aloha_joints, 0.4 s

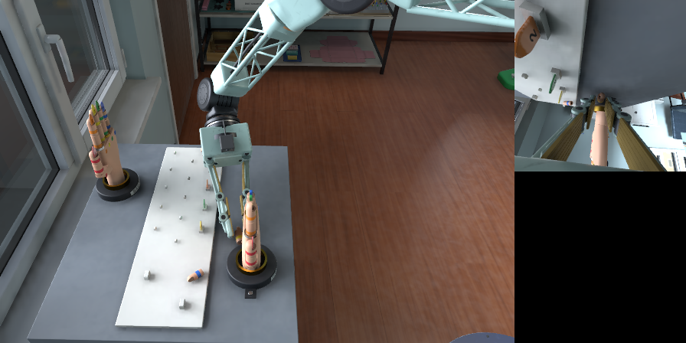R joints 31 88 56 39 87 26, 795 -212 810, -18 84 -51, -98 -21 1, 26. Torso joints 329. Base. Camera 741 404 1544, 1 -74 -67, -100 -2 1
[0.541, 1.537, 0.973, 0.682, 1.511, 0.455, 0.15, 0.329, 0.000, 0.000, 0.000]

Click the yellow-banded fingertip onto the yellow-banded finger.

[0.541, 1.540, 0.974, 0.685, 1.506, 0.446, 0.00, 0.329, 0.000, 0.000, 0.000]
